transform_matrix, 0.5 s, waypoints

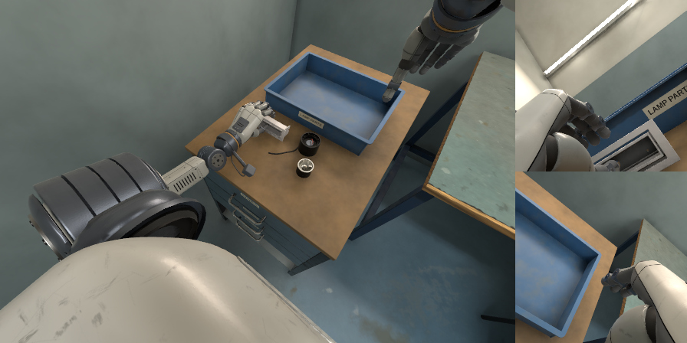R 537 49 267, 0 0 -100, 100 0 0, 96, tips 15 -12 123, 21 106 124, 4 106 125, -13 107 122, -28 104 102. L 470 304 46, 81 -2 -58, -58 0 -81, 26, tips 15 -27 124, 21 -67 125, 4 -67 125, -12 -68 122, -28 -70 110. Camera 93 42 513, 40 32 -86, 63 -78 0
right matrix: 0.001 1.000 0.000 0.537 1.000 -0.001 0.000 0.049 0.000 0.000 -1.000 0.267; gripper: 0.096; thumb: 0.015 -0.012 0.123; index: 0.021 0.106 0.124; middle: 0.004 0.106 0.125; ring: -0.013 0.107 0.122; little: -0.028 0.104 0.102
left matrix: -0.015 -0.583 0.812 0.470 -1.000 0.003 -0.016 0.304 0.007 -0.812 -0.583 0.046; gripper: 0.026; thumb: 0.015 -0.027 0.124; index: 0.021 -0.067 0.125; middle: 0.004 -0.067 0.125; ring: -0.012 -0.068 0.122; little: -0.028 -0.070 0.110

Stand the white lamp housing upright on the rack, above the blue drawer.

left matrix: -0.018 -0.582 0.813 0.488 -1.000 0.005 -0.019 0.303 0.007 -0.813 -0.582 0.039; index: 0.021 -0.068 0.126; little: -0.027 -0.070 0.109
